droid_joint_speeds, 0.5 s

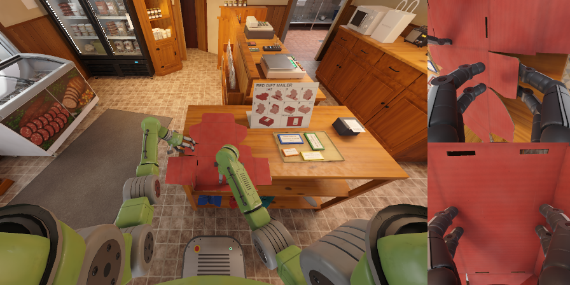R joints -23 -26 64 66 29 -109 -122, 480 -54 883, 26 0 -96, -96 1 -26, 120, tips 18 -68 147, 18 68 147, -18 68 147, -18 -68 147. L joints 10 11 49 36 77 -119 -64, 596 141 928, 8 -59 -81, 17 80 -57, 40, tips 18 28 147, 18 -28 146, -18 -28 146, -18 28 147. Torso joints 764. Base. Head 0 52. Camera 105 1 1604, 62 0 -78, 0 -100 0

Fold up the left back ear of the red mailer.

[0.06, 0.21, 0.03, -0.28, 0.22, -0.25, 0.07, 0.17, 0.000, 0.000, 0.000, 0.000, 0.000, 0.000, 0.000, 0.000, 0.000, 0.000, 0.000, 0.000, -0.10, -0.05, 0.16, -0.01, 0.01, -0.04, 0.30, 0.68, 0.000, -0.001, -0.003, 0.000, 0.000, 0.000, 0.000, 0.000, 0.000, 0.000, 0.000, 0.000, 0.000, 0.000, 0.000, 0.000, 0.00, 0.00]
